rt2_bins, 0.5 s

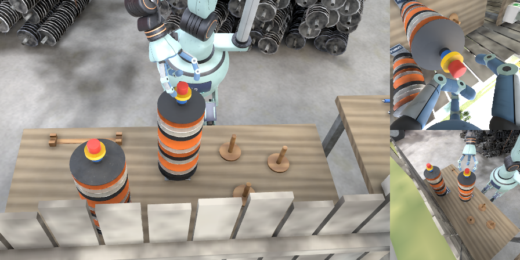R 433 -106 486, 44 40 -81, 61 52 59, 72, tips 0 28 102, 45 26 146, -45 26 146. Base. Camera 1224 -177 1335, -59 10 -80, 7 99 7

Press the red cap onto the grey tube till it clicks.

0 73 80 159 128 128 129 124 128 128 128 128 128 128 128 128 128 128 128 128
